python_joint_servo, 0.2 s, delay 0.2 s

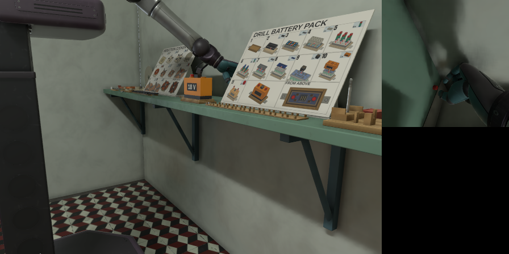R joints -38 85 -47 76 -29 9 53, 684 -39 846, -1 -64 -77, 100 -1 0, 12, tips 15 28 125, 15 65 125, 7 44 74, -10 40 66, -21 39 60. Torso joints 796. Base. Camera -66 -871 907, 52 83 -19, 85 -53 0
arm.servo_j([-0.656, 1.485, -0.813, 1.325, -0.512, 0.159, 0.933])
arm.gripper.move(0.012)
arm.move_thumb(0.015, 0.028, 0.125)
arm.move_index(0.015, 0.065, 0.125)
arm.move_middle(0.007, 0.044, 0.074)
arm.move_ring(-0.010, 0.040, 0.066)
arm.move_little(-0.021, 0.039, 0.060)
torso.move(0.796)
base.move(0.000, 0.000, 0.000)

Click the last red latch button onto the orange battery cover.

arm.servo_j([-0.641, 1.532, -0.827, 1.301, -0.502, 0.138, 0.951])
arm.move_thumb(0.015, 0.028, 0.124)
arm.move_index(0.015, 0.066, 0.125)
